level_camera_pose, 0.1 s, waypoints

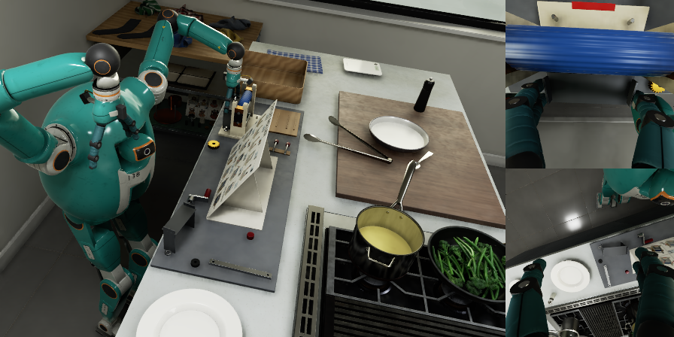R -279 673 886, 0 100 0, 43 0 90, 126, tips 0 -75 146, 12 74 147, -12 74 147. L 5 954 1643, -1 100 1, -22 1 -97, 124, tips 0 71 145, 12 -70 147, -12 -70 147. Base. Camera 1078, 6 62 78, 99 -10 0
R430668472500600500543500590126t500500500i500500500m500500500 L501738661499600501478501403124t500500500i500500500m500500500 B500500500

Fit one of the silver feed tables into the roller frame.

R430668471500600500543500590126 L501738661499600501477500403126t500503500i500497500m500497500
